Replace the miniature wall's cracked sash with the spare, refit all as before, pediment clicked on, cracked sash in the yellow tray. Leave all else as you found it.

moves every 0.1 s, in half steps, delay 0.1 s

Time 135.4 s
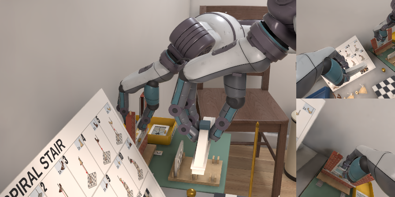C521 R494614507494600501402494521003t521545653i534569655m509569655e585581597 L526577418494600501597507478011t522459653i534428654m509426655e584558304

Rt500499500i500501500m500501500
Ri500501500m500501500
Rt500497500i500503500m500503500
Rt500494500i500507500m500507500
R500502500t501491500i500510500m500510500
Ri500508500m500508500
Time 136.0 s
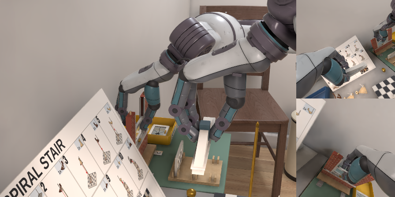C521 R494614507494600501402494521018t521539653i533576655m509576655e585581597 L526577418494600501597507478011t522459653i534428654m509426655e584558304

R500500500m500505500
Ri500502500
hold
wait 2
R500486500
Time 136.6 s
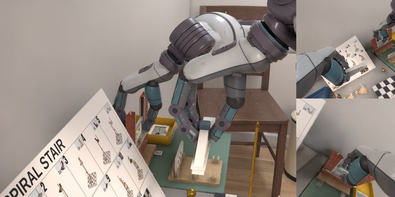C521 R494614507494600501402494521026t522535653i533581655m509581655e585581597 L526577418494600501597507478011t522459653i534428654m509426655e584558304

R500468500e496478501
R500442500
R500424500
R502410499
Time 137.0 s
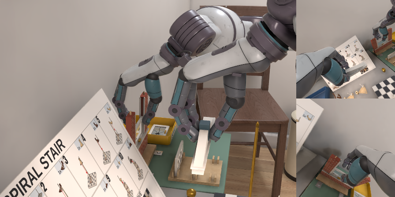C521 R494607507494600501403494521026t522535653i533581655m509581655e584577597 L526577418494600501597507478011t522459653i534428654m509426655e584558304

R508406497e488450494
R528410491e492450496
R553426484e497460500
R571470478e504484505
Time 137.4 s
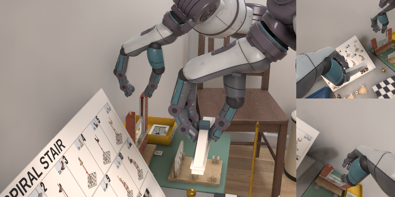C521 R497588506494600501403494521026t522535653i534581655m509581655e582568596 L526576418494600502597507478011t522459653i534428654m509426655e584558304

R574514479500500497500e509504508
R559560482e513528510
R543588487e514544509
R536602488e516552508
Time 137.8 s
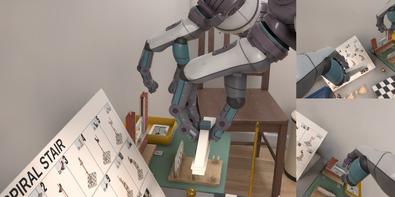C521 R511589502494600501403494521026t522535653i533581655m509581655e583568598 L526576418494600502597507478011t522459653i534428654m509426655e584558304

R534602489e518552507
R533592490499500498500e516546505
R527580492e515542503
R516562495e511532502
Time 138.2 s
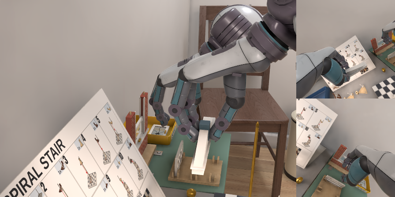C521 R519611499495600501402495522026t522535653i533581655m509581655e588581600 L526577418494600502597507478011t522459653i534428654m509426655e584558304

R508544497
R503526498
R500514500
hold
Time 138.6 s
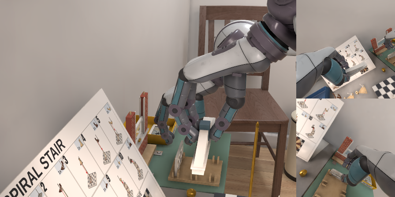C521 R520620498495600501402495522026t522535653i533581655m509581655e589585600 L526576418494600502597507478011t522459653i534428654m509426655e584558304

hold
hold
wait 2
R502512499t500503500i500496500m500496500
R503524500t500505500i500495500m500495500
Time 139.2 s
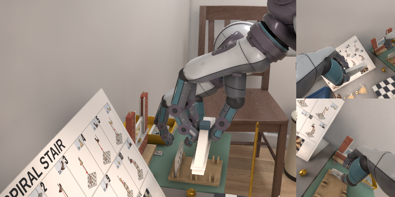C521 R520620499495600501402495522026t522535653i533581655m509581655e589585600 L526577418494600502597507478011t522459653i534428654m509426655e584558304

R503530500t500501500i500499500m500499500
R501526502t500505499i500498499m500498499
R500518500t499500500i500498500m500498500
R500510500t500501500i500499500m500499500
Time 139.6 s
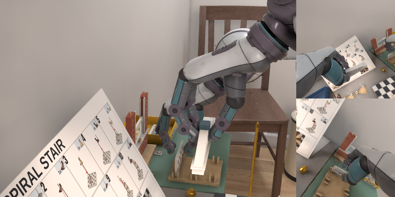C521 R521626499495600501402495521018t522539653i534577654m509577654e590588600 L526577418494600502597507478011t522459653i534428654m509426655e584558304

R500504500t500505499i500497499m500497499
R500502500t500500501i500499500m500499500
Rt500501500m500499500
Rt500504499i500498500m500498500
Rt500502500i500498500m500498500
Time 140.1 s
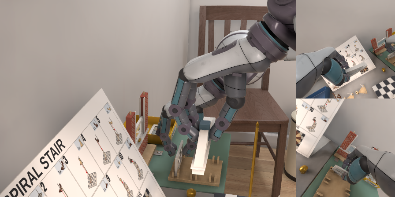C521 R521627499495600501402495521014t521541653i534575654m509575654e590589600 L526576418494600501597507478011t522459653i534428654m509426655e584558304

Rt500503500i500496500m500496500
Ri500496501m500496501 Lt501486496i498507498m500508496
Rt500503500i500496500m500496500
Rt500503501i500494500m500495500
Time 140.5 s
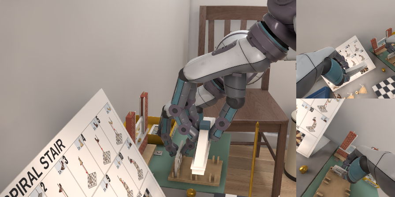C521 R521627499495600501402495521006t522545653i534571655m509571655e590589600 L526577418494600501597507478011t522459653i534428655m509427655e584558304

Rt500501501i500494500m500495500
Rt500502499i500498499m500499499
Rt501509496i499497498m499498498
Rt501515494i498496497m499496497
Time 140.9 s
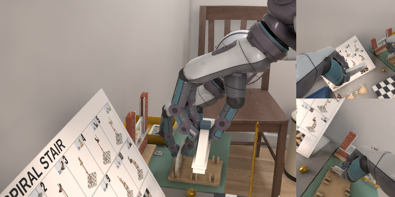C521 R521627499495600501402495521003t522544654i534567655m509568655e590589600 L526576418494600502597507478011t522459653i533428655m510427655e584558304

R500492500
R500476500i499493497m500494497e497482502
R497452500e491470502
R491428502i499493498e485462497
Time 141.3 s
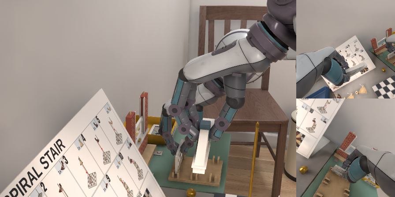C521 R521625499495600501402495521001t521547652i533568654m509568654e590587600 L526577418494600501597507478011t522459653i533428655m510427655e584558304

R481412505503500500500e478454494
R470402507504500499500e473444488
R463398511506500498500e472440486
R460396510506500498500e471440482
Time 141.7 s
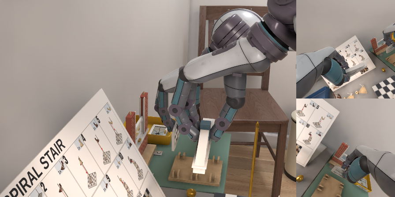C521 R516605500495600503402495521001t521547652i534568655m509568654e585574598 L526576418494600501597507478011t522459653i533428655m510427655e584558304

R457400513506502498500e472442483
R450404513504502499500e473442478
R438426517504500499500
R426454521506500501500
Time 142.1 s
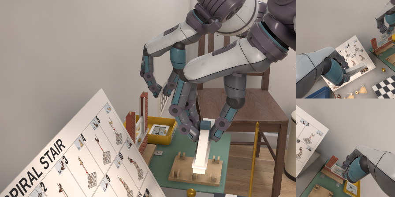C521 R508586502497600506403495522001t521547652i534568655m509568654e580565595 L526577418494600501597507478011t522459653i533428655m510427655e584558304

R435488520
R457512513503500500500
R479522506
R494518502
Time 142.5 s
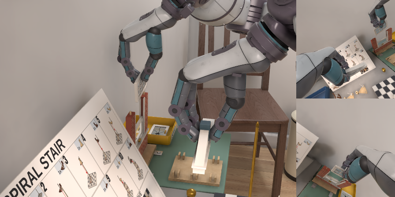C521 R495581506498600509403496522001t521547652i534568655m509568654e577563592 L526577418494600501597507478011t522459653i533428655m510427655e584558304

R500510500
hold
R500504500
R500502500
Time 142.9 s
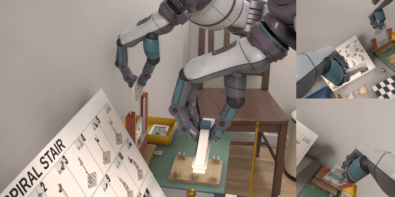C521 R494584506497600509403495522001t521547652i534568655m509568654e577564592 L526576418494600501597507478011t522459653i533428655m510427655e584558304

hold
hold
R500506500501502504500
R500514500500502507500t502512496
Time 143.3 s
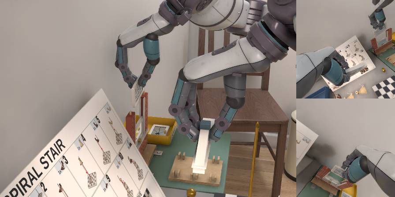C521 R494584506497600509403495522001t521547652i534568655m509568654e577564592 L526576418494600502597507478011t522459653i533428655m510427655e584558304

R500518500501502504500e505504506
R498514501
R499508498
R499506498
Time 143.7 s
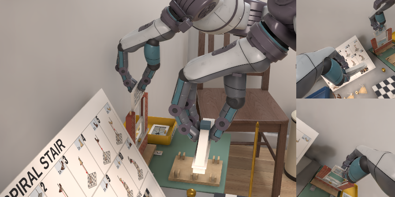C521 R494587506494599510403492523001t522547652i534568655m509568654e578565592 L526577418494600501597507478011t522459653i533428655m510427655e584558304

R500504497
R500504497
R499506498
R500512500497500500500
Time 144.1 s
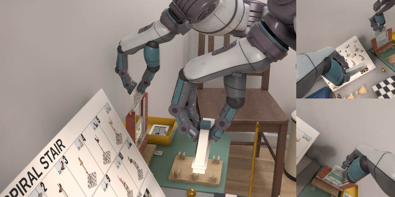C521 R494588506494599510403492523001t522547652i534568655m509568654e578566592 L526576418494600501597507478011t522459653i533428655m510427655e584558304

R501514504494500502500
R502516506491500502500
R502518506490500503500
R502518506490500503500
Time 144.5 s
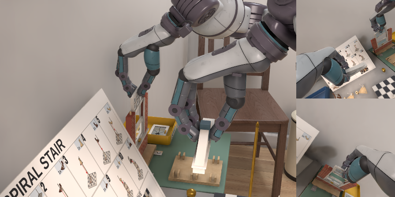C521 R494591506493600506403492523001t522547652i534568655m509568654e579568594 L526577418494600502597507478011t522459653i533428655m510427655e584558304

R501514504
R500508503497500500500
hold
hold
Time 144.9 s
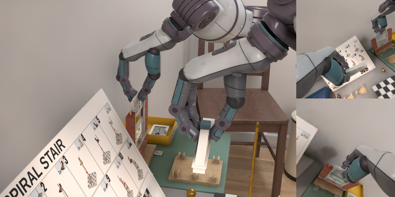C521 R494594507492600501403492524001t522547652i534568655m509568654e582571596 L526576418494600502597507478011t522459653i533428655m510427655e584558304

hold
R500512500
R500524500
R500532500
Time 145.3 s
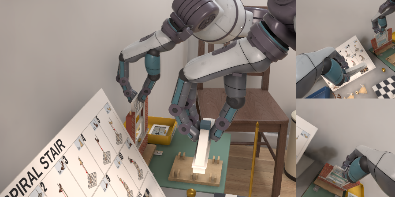C521 R494595507492600501403492524001t522547652i534568655m509568654e582572596 L526576418494600502597507478011t522459653i533428655m510427655e584558304

R500530500e505510504
R500522500e505504504
R500512500t502509497i499495498m499496498
Rt501503499i500498499m500499499
